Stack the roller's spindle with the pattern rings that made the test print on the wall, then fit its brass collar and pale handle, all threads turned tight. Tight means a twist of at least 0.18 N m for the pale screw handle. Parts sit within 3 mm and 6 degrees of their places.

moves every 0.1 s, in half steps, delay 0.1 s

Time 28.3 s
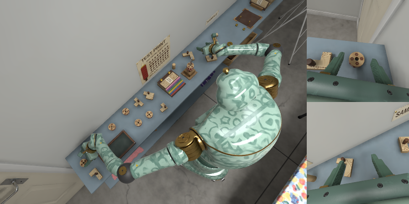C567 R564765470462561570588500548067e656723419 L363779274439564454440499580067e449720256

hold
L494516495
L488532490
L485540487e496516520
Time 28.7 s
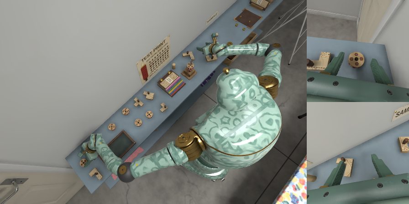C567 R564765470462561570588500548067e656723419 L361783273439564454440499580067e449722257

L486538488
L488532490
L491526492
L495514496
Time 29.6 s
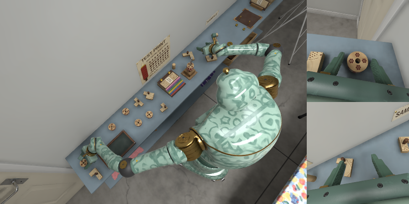C567 R564765470462561570588500548067e656723419 L358791271439564454440499580067e448726262

hold
L501498498
L503496500
L509482505
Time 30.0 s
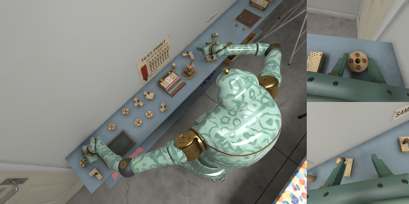C567 R564765470462561570588500548067e656723419 L358791271439564454440499580048e448726261

L517464514
L534452537500506500500
L552450556500514500500
L563454571500518500500
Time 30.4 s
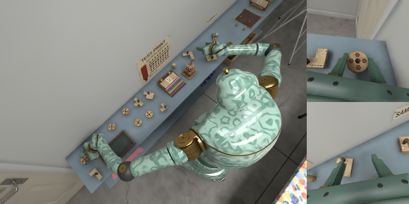C567 R564765470462561570588500548067e656723419 L366782278436564458444499583048e449720255

L567462579500520500500
L568468583500524500500
L570472585500526500500
L570474585500528500500
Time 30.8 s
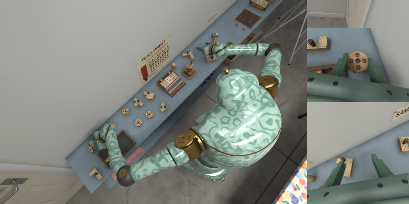C567 R564765470462561570588500548067e656723419 L381774296429564469460499592048e450716252

L570476588501528498500
L569476589501530498500
L569476589500532500500
L573476587500534500500
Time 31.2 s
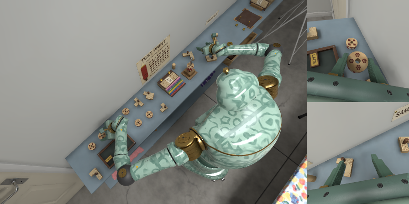C567 R564765470462561570588500548067e656723419 L396769315424564486481499598048e449718254

L576476587500534500500e492510525
L576478584500534500500
L577478585500534500500
L580478582500536500500
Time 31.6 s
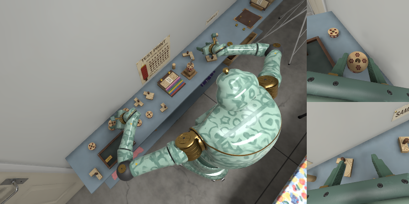C567 R564765470462561570588500548067e656724419 L413764334423564506507500600048e448721260

L581478581500538500500
L582478579500536500500
L582480579501536498500
L584480578501538498500
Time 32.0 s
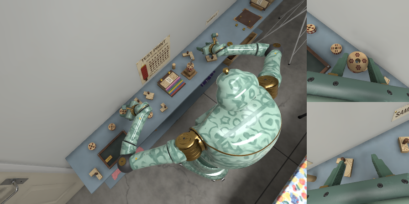C567 R564765470462561570588500548067e656724419 L431760352428564527534500594048e447726269

L586480575500538500500
L589480574500536500500e498516558
L590478573500536500500
L591478571500536500500
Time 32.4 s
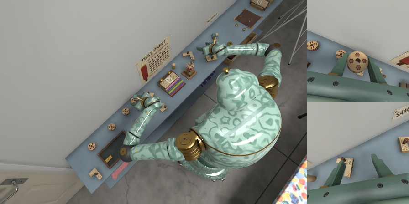C567 R564765470462561570588500548067e656723419 L452755371440564547562500579048e447730283

L593478570503536500500
L594478568503536500500
L594478566500536500500
L595476564500534500500
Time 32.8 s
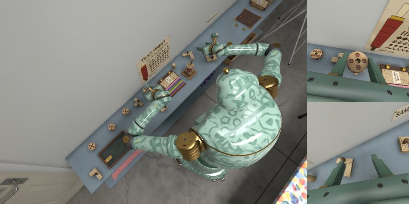C567 R564765470462561570588500548067e656723419 L470751384452564560579500562048e450733299

L596476562501534498500
L596478560501532498500
L597476558500530500500
L597476558500530500500
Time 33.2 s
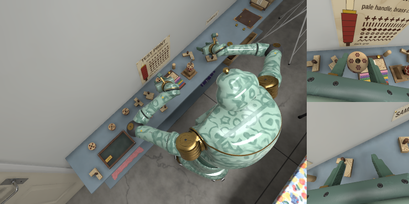C567 R564765470462561570588500548067e656723419 L492746398468564570591500541048e456733316

L597476558501528498500
L597476558501526498500
L596476557500524500500
L592478556500522500500
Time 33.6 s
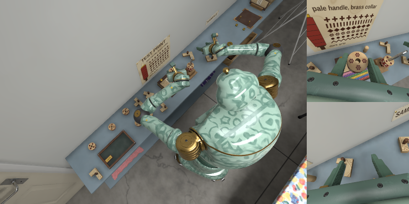C567 R564765470462561570588500548067e656723419 L513741411483564575597500522048e466730333

L584478552501520498500e553492555
L564484538501514498500
L540488523501508498500
L518494510
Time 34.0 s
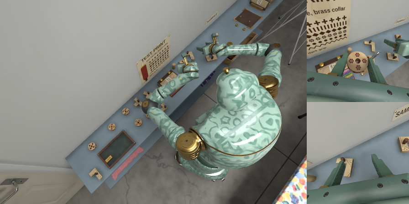C567 R564765470462561570588500548067e656723419 L528738420491564576599500511048e475728342

hold
hold
L500498500
hold
L506500505
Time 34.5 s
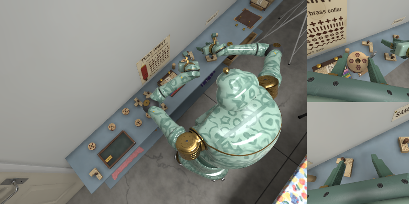C567 R564765470462561570588500548067e656723419 L528737420492564576599500511048e476728343

L516500518
L530500536
L544500550
L547500553
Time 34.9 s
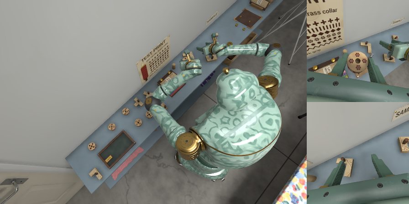C567 R564765470462561570588500548067e656723419 L533738426491564576599500511048e483726348

L539500543
L525500529
L517502517
L508510509
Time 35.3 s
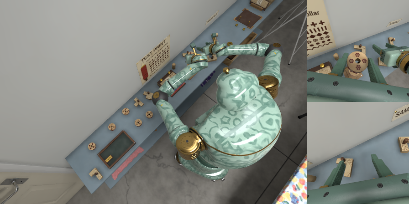C567 R564765470462561570588500548067e656723419 L540738435491564576599500511048e490725352

L503520503
L500530500
L500534497
L500546497
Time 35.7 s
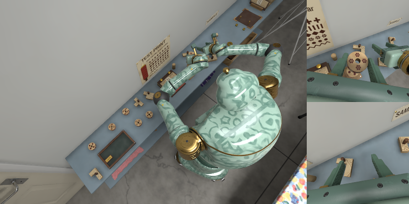C567 R564765470462561570588500548067e656723419 L541744436492564576599500511048e490728351

L501564498
L500574500
L498572499
L500556497
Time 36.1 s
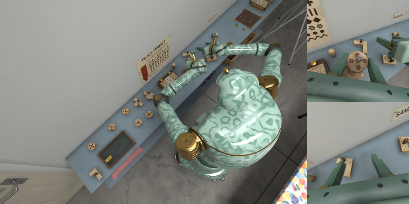C567 R564765470462561570588500548067e656723419 L541758436491564576599500511048e491735349

L500536497
L501518498
hold
L500500500
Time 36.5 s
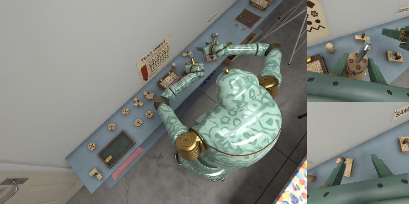C567 R564765470462561570588500548067e656723419 L541765436491564576599500511048e491737348

hold
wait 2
L501498498500500500519
hold
hold
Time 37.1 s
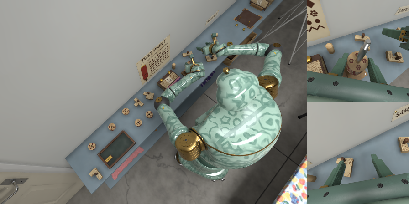C567 R564765470462561570588500548067e656723419 L541765436492564576599500511067e491737348

hold
hold
hold
L501492480
L499484457
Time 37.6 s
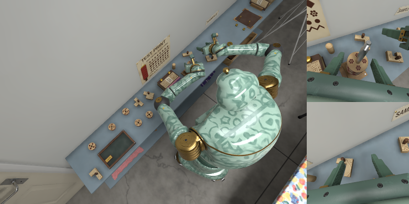C567 R564765470462561570588500548067e656723419 L541765435492564576599500511067e490737347

L484480435500494500500e472520474
L464480418502490501500
L439484417502484501500
L417492425500480503500
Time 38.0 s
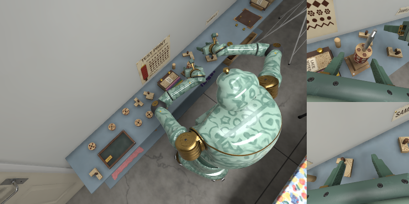C567 R564765470462561570588500548067e656723419 L534760418486563576598500518067e481742340

L403498435500478503500
L398504441499476502500
L396506444499472502500
L393506447500470503500
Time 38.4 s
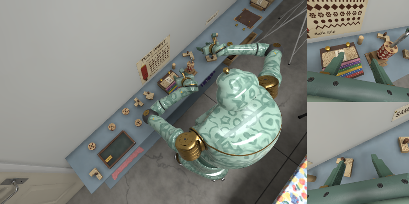C567 R564765470462561569588500548067e656723419 L515760406475563573595501532067e469745327

L393506447502470504500
L392506446502470501500
L393506444502468501500
L394506440500466503500
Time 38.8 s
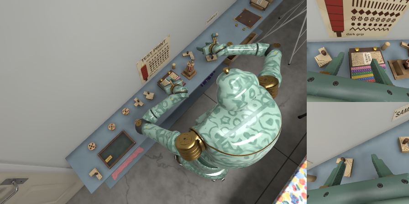C567 R564765470462561569588500548067e656723419 L492762395458562567585501552067e460745312

L397506440502466504500
L398508435502466504500
L400506432500466503500
L402506431500464503500
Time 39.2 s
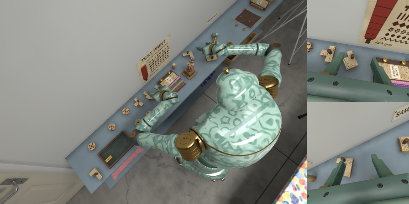C567 R564765470462561569588500548067e656723419 L470763381442560555570502572067e454743296

L406506429500464503500
L408506426502464504500
L411506423502466504500
L409506421500466503500
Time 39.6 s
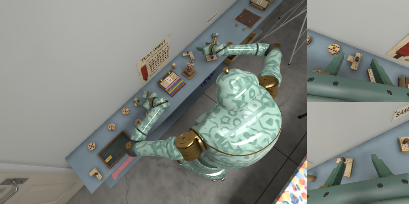C567 R564765470462561569588500548067e656723419 L449765365428558538549502587067e450739281

L411506423502464501500
L412506421502466501500
L412504421500466503500
L415506421500468503500
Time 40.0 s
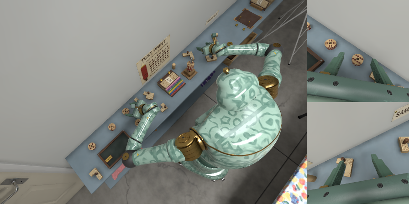C567 R564765470462561569588500548067e656723419 L429766348420557519525502597067e449732268

L416506422500468503500
L415506421500470503500
L416504422502470501500
L418504421502472501500
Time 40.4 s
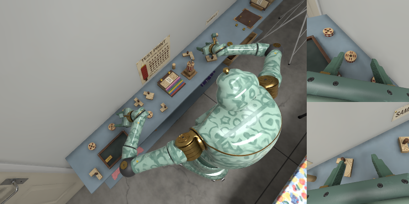C567 R564765470462561570588500548067e656723419 L410767331417555500501501600067e449725259

L418506421500474503500
L418508423500476503500
L418512426502476501500
L418516426502478501500
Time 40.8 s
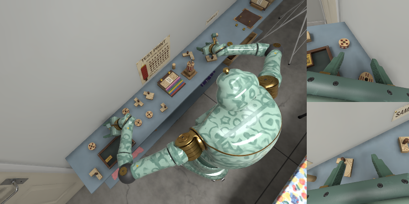C567 R564765470462561570588500548067e656723419 L392769314418554484481500598067e450720254

L423524433502482501500
L431532442502486501500e498502506
L451536465499492502500e498506509
L473534485
